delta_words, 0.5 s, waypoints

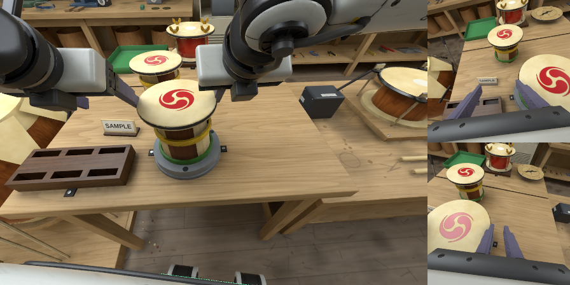R 28 217 331, -9 76 65, 99 0 13, 27. L -226 212 299, -11 76 64, 99 5 10, 97. Base. Head 6 49. Camera 403, 0 76 65, 100 0 0

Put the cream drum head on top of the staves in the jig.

R left 10 down 11 near 3 tipaway 1 ccw 1 tipleft 4 open 3 L right 8 up 1 tipaway 1 cw 1 tipleft 1 open 3 B500500500
